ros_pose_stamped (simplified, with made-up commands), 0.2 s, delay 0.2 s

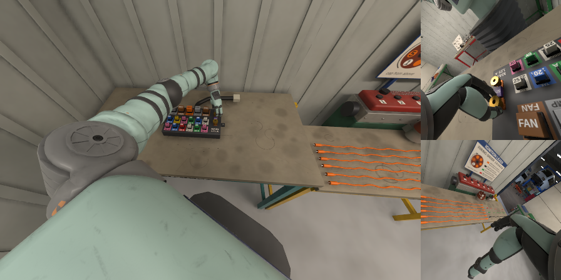R 356 -472 398, 0 0 -100, 91 -42 0, 81, tips 13 -10 103, 18 89 104, 3 90 105. L 510 328 70, -1 0 -100, 49 87 0, 21, tips 12 -23 104, 18 -56 106, 3 -55 105. Base. Camera 66 41 599, 45 33 -83, 57 -82 -2
right_pose: {position: {x: 0.3564, y: -0.4721, z: 0.3980}, orientation: {x: 0.843, y: 0.537, z: 0.001, w: 0.000}}
right_gripper: {position: 0.0806}
right_thumb: {thumb_x: 0.0126, thumb_y: -0.0104, thumb_z: 0.1033}
right_index: {index_x: 0.0178, index_y: 0.0890, index_z: 0.1043}
right_middle: {middle_x: 0.0034, middle_y: 0.0896, middle_z: 0.1053}
left_pose: {position: {x: 0.5095, y: 0.3284, z: 0.0700}, orientation: {x: -0.254, y: -0.967, z: 0.001, w: 0.003}}
left_gripper: {position: 0.0205}
left_thumb: {thumb_x: 0.0122, thumb_y: -0.0226, thumb_z: 0.1044}
left_index: {index_x: 0.0179, index_y: -0.0564, index_z: 0.1059}
left_middle: {middle_x: 0.0031, middle_y: -0.0551, middle_z: 0.1050}
base: {forward: 0.0000, left: 0.0000, turn_left: 0.000}

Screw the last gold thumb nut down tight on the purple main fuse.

right_pose: {position: {x: 0.3560, y: -0.4718, z: 0.3983}, orientation: {x: 0.843, y: 0.537, z: 0.001, w: 0.000}}
left_pose: {position: {x: 0.5099, y: 0.3284, z: 0.0718}, orientation: {x: 0.028, y: -1.000, z: -0.001, w: 0.001}}
left_gripper: {position: 0.0285}
left_thumb: {thumb_x: 0.0135, thumb_y: -0.0179, thumb_z: 0.1045}
left_index: {index_x: 0.0172, index_y: -0.0616, index_z: 0.1060}
left_middle: {middle_x: 0.0032, middle_y: -0.0599, middle_z: 0.1051}
